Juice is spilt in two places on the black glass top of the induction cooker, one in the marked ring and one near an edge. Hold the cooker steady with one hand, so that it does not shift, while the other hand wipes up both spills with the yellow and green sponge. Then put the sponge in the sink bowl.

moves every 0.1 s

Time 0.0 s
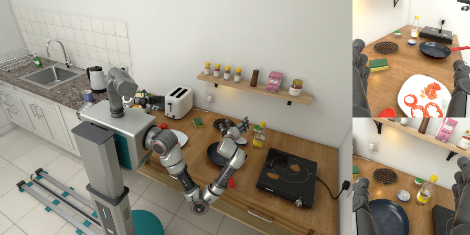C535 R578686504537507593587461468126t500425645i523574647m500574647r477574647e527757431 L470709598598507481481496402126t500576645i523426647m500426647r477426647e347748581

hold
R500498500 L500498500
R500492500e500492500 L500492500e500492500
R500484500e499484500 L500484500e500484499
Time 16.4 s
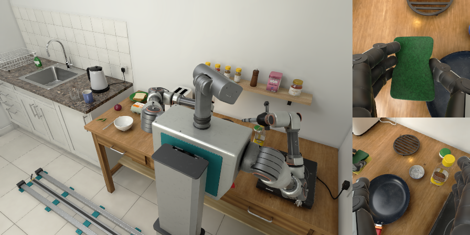C535 R616689519491557581599500511126t500425645i523574647m500574647r477574647e637721423 L554729556522576562587514452046t500535645i523476647m500471647r477470647e468671559

B500502476
B500503463
B500503451
B500504441
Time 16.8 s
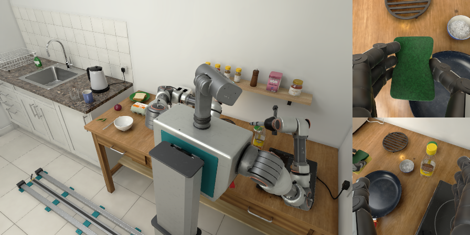C535 R626689506501557582600500498126t500425645i523574647m500574647r477574647e636721411 L570730552529576558580514442046t500535645i523476647m500471647r477470647e482671564

B500504434
B499505429
B498505425
B498505424
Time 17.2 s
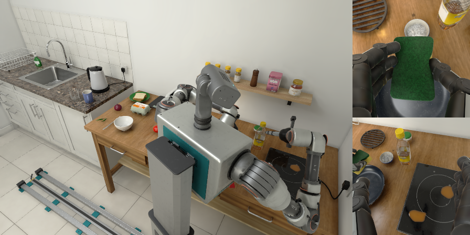C535 R641689481519557580597500477126t500425645i523574647m500574647r477574647e630721386 L595730537541576551565514426046t500535645i523476647m500471647r477470647e512672569

B499505425
B498505429
B498504435
B498504443
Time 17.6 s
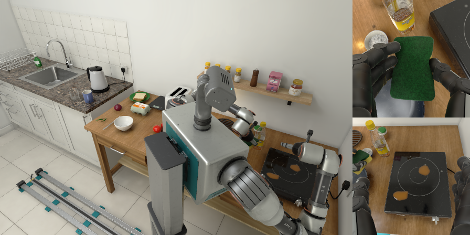C535 R649689454535557574590500457126t500425645i523574647m500574647r477574647e618721363 L617729519551576541549514414046t500535645i523476647m500471647r477470647e542672567

B498503453
B499502464
L500500501 B499501476
B499500489
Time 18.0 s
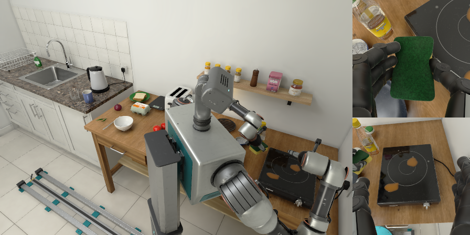C535 R651689441542557570586500448126t500425645i523574647m500574647r477574647e610721352 L625729508554576536540514409046t500535645i523476647m500471647r477470647e558671563

hold
hold
hold
hold
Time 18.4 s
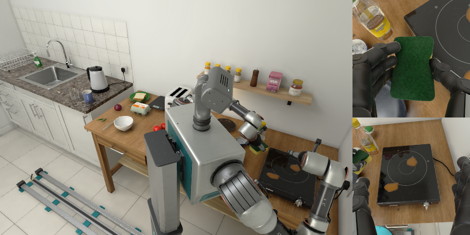C535 R651689441542557570586500448126t500425645i523574647m500574647r477574647e610721351 L625729509555576536540514409046t500535645i523476647m500471647r477470647e558671563

hold
R501505499499499500500t500501500i500499500m500499500r500499500 L504500498500502500500
R503511500498498499500t500507500i500493500m500493500r500493500 L509501497500503500500
R506520500497497498500t500512500i500488500m500488500r500488500 L516503494500506500500
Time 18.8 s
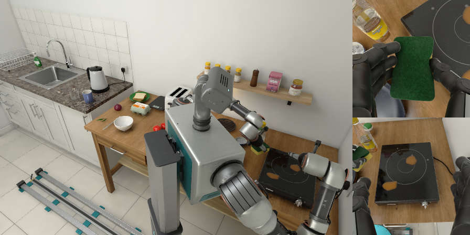C535 R652692441542558570587498450123t500428646i523569647m500569647r477569647e609721350 L627730508556576534537514408046t500535645i523476647m500471647r477470647e559671562

R508530499496496498500t500511500i500489500m500489500r500489500 L523504491500509500500
R511539499495494498500t500509499i500490499m500490499r500490499e485509487 L530504489500512500500
R512544498494493497500t500507499i500489499m500489499r500489499e484509488 L535505487500514500500
R512547499493493496500t500506500i500489500m500489500r500489500e486507487 L538506486500516500500
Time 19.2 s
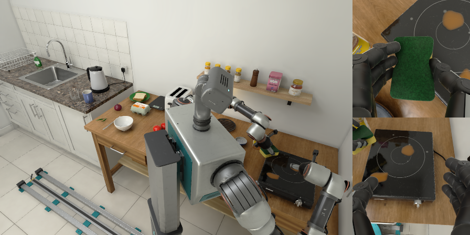C535 R656710440537563568591491459098t500439645i523555646m500555646r477555646e603725344 L641732502561576524519515403046t500535645i523476647m500471647r477470647e563671559

R513548499493493496500t500506500i500488500m500488500r500488500e489505489 L539506486499516499500
R513548499493493497500t500507500i500487500m500487500r500487500e491504491 L539505485499516499500
R512547499493493497500t500508500i500488500m500488500r500488500e493503494 L538505486499516500500
R511544499494494497500t500509500i500489500m500489500r500489500e494502496 L538506486499516500500
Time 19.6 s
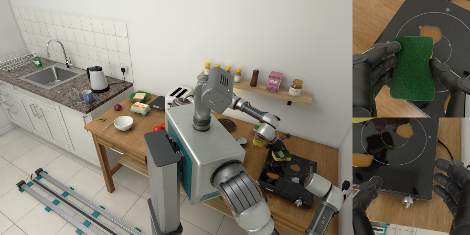C535 R662730440533568565594482470077t500446645i523541647m500541647r477541647e599726341 L658735496564576508496514401046t500535645i523476647m500471647r477470647e568671554

R510540500495495497500t500510500i500495500m500495500r500495500e495503499 L538506486500515499500
R507534501496496498500t500510500i500496500m500496500r500496500e495503501 L535507488500513499500
R505529502498498499500t500511500e495504503 L530509490499511499500
R503524503t500510499i500498500m500498500r500498500 L525511492499508499500
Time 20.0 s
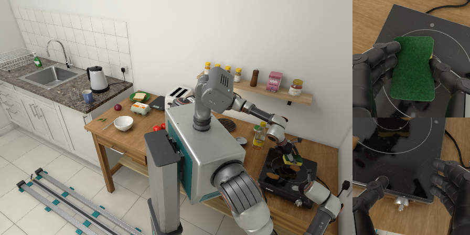C535 R665745441532571563595479476062t500457645i523537647m500537647r477537647e597728341 L673738490565576497479514403046t500535645i523476647m500471647r477470647e575672547

R502520504t500505500i500495500m500495500r500495500 L519513494
R502516503t500501500i500499500m500499500r500499500 L514512496500502500500
R501514503t500502500i500499500m500499500r500499500 L509511497
R500510502t500503500i500501500m500501500r500501500 L506507498
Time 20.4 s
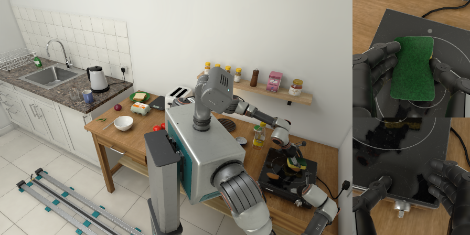C535 R666750442532570564595479476056t500461645i523534647m500534647r477534647e596729342 L678743488565576495476514404046t500535645i523476647m500471647r477470647e578675542

R500509501499500500500i500501500m500501500r500501500 L504505499
hold
hold
hold
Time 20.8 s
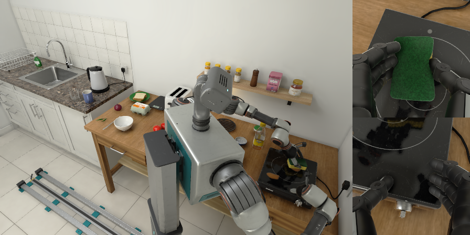C535 R665751442531570564595480476054t500463645i523535647m500535647r477535646e596729342 L678744488565576495476514404046t500535645i523476647m500471647r477470647e578676541

hold
hold
hold
L503502501
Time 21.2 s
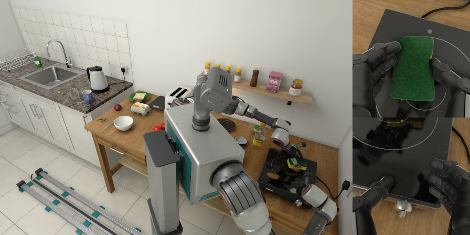C535 R665751442531570564595480476054t500463645i523535647m500535647r477535646e596729342 L678744488565576495476514404046t500535645i523476647m500471647r477470647e578676541

Rt500500501 L504503501
hold
hold
hold
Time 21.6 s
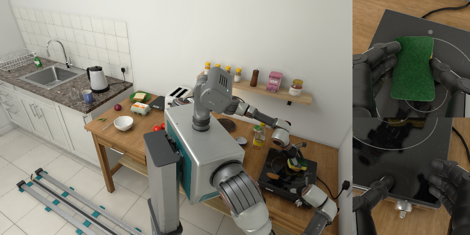C535 R665751442531570564595480476054t500463645i523535647m500535647r477535646e596729342 L679744488565576495476514404046t500535645i523476647m500471647r477470647e579676540

L502511501
L503520502
L505517505
L506508509
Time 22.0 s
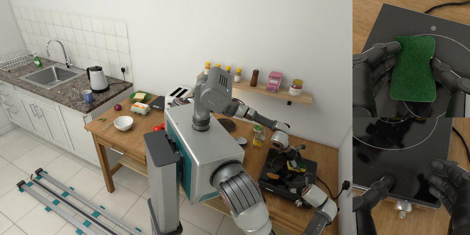C535 R665751442531570564595480476054t500463645i523535647m500535647r477535646e596729342 L680749489565576495476514404046t500535645i523476647m500471647r477470647e579679539

Rt500499501 L501505513
L495504514
L489504504
L487504491
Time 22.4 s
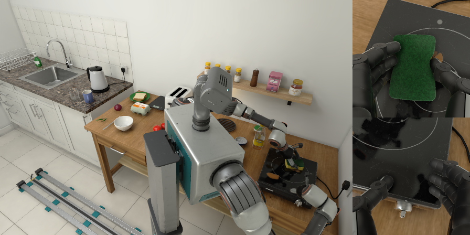C535 R665751442531570564595480476054t500463645i523535647m500535647r477535646e596729342 L677749492565576495476514404046t500535645i523476647m500471647r477470647e576679542

L492503480t500495500
Rr500500501 L499503474
L509503478
L517503488
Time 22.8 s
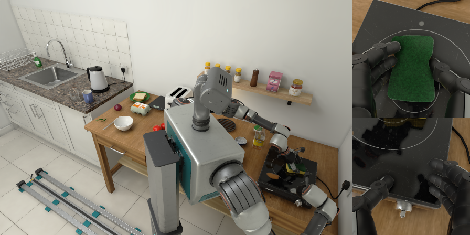C535 R665751442531570564595480476054t500463645i523535647m500535647r477535647e596729342 L677749483565576495476514404046t500534645i523476647m500470647r477470647e579679538

L520503501
L520503513
Rr500501500 L514503523
L505503527
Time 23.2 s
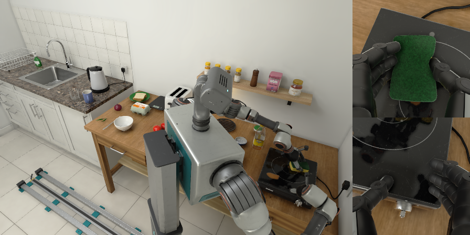C535 R665751442531570564595480476054t500463645i523535647m500535647r477535647e596729342 L683749489565576495476514404046t500534645i523476647m500471647r477471647e581679536

L495503524t500497500
L487503516
Rt500499500r500501500 L483503502
L484503489t500496499
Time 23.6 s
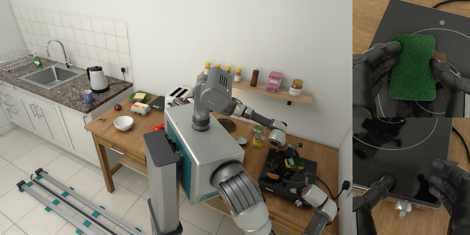C535 R665751442531570564595480476054t500463645i523535647m500535647r477535647e596729342 L677749493565576495476514404046t500535646i523476647m500471647r477470647e576679542

L490503479
Rr500501500 L497503474r500503499
Rt500498501 L507503476
L515503485
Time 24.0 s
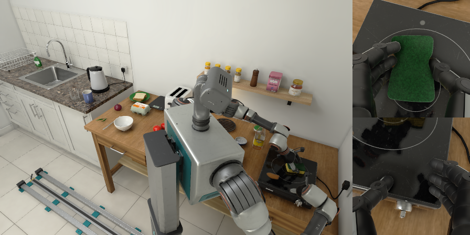C535 R665751442531570564595480476054t500463645i523535647m500535647r477536647e596729342 L677750484565576495476514404046t500534645i523476647m500470647r477470647e578680539

L520503498r500503500
L520503510
L515503521
L507501525
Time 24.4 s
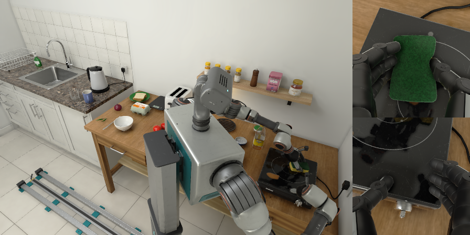C535 R665751442531570564595480476055t500463645i523535647m500535647r477536647e596729342 L683750488565576495476514404046t500535645i523476647m500471647r477470647e581680535

L494494518
L482487506
L469487492
L460492482
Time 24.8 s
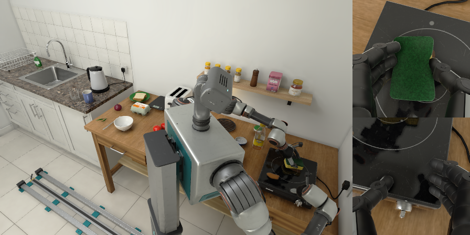C535 R665751442531570564595480476055t500463645i523535647m500535647r477536647e596729342 L672745489565576495476514404046t500535645i523476647m500471647r477470647e576677544

L455496478
L453500477e489499513
L453502477
L455504478
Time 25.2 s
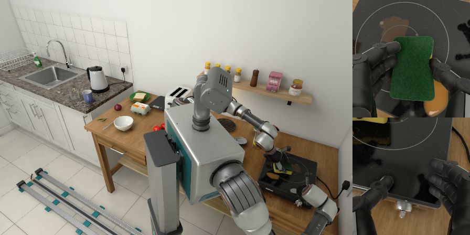C535 R665751442531570564595480476055t500463645i523535647m500535647r477536647e596729342 L652744479566575495476514404046t500535645i523476647m500471647r477470647e571678549

L463511481
L473518486
L487516494
L497510501
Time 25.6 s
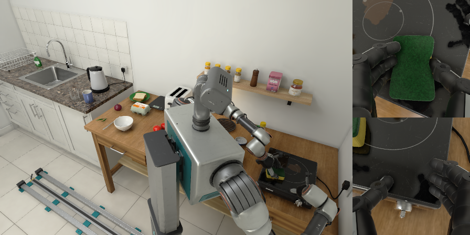C535 R665751442531570564595480476055t500463645i523535647m500535647r477536647e596729342 L642749474565575495476514404046t500535645i523476647m500471647r477470647e568683550

L498506508
L495504511
L490503506
L487503497
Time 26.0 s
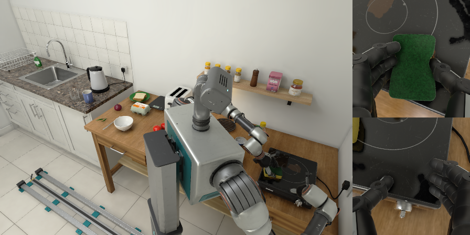C535 R665751442531570564595480476055t500463645i523535647m500535647r477536647e596729342 L638750477565576495476514404046t500535645i523476647m500471647r477470647e566683552

L491503487
L498502481
L507502482
L515503487
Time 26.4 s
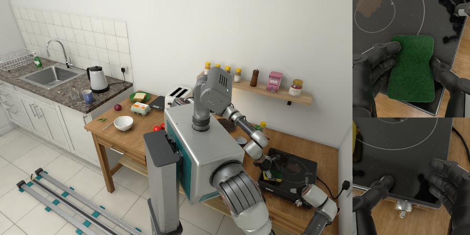C535 R665751442531570564595480476054t500463645i523535647m500535647r477536647e596729342 L638750470565576495476515404046t500534645i523476647m500470647r477469647e568685548

L520502496
L521502507t500497500
L516502515
L507502520
